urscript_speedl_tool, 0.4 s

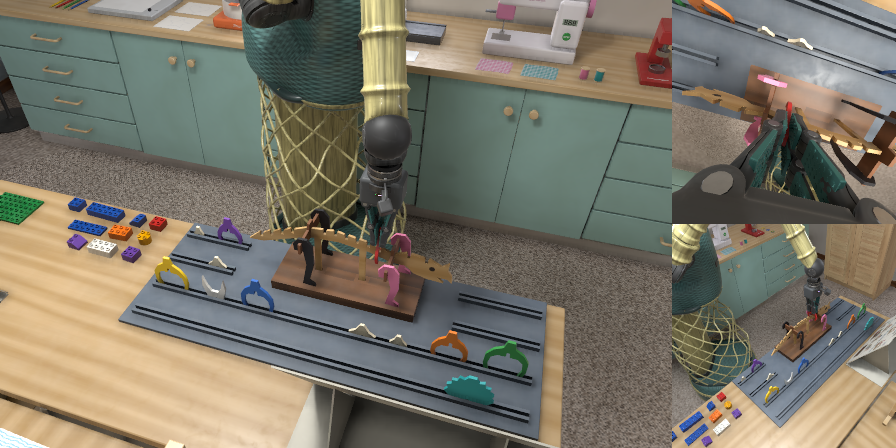R 86 754 838, 0 100 1, -95 0 32, 6. Base. Camera 935, 0 66 75, 100 1 0

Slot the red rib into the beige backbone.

speedl(in_tool([0.001, 0.000, 0.013, 0.00, 0.04, 0.02]), a=5)
rq_move(255)
set_base([0.000, 0.000, 0.000])
